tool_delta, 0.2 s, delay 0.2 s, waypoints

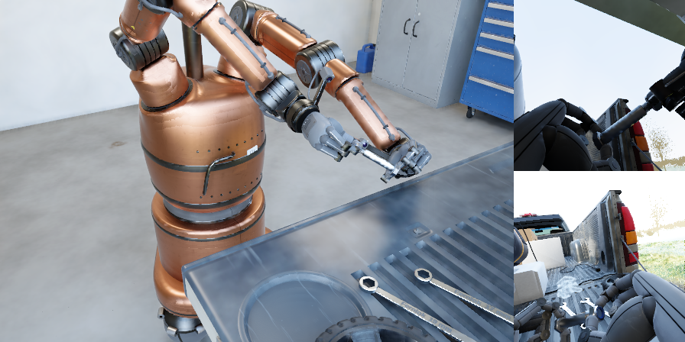R 176 345 628, 84 42 -34, -26 -23 -94, 6, tips 15 25 91, 15 50 92, 6 36 55, -8 34 50. L 228 372 601, -59 10 -80, -37 85 38, 7, tips 15 -25 90, 15 -52 91, 5 -38 52, -8 -36 47. Camera 1326, 0 52 85, 100 1 0

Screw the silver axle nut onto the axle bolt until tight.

R498497500500499597494t501507497i502492496m500500499r500501498 L500500500500500500493t502491497i502508496m500500500r500501501
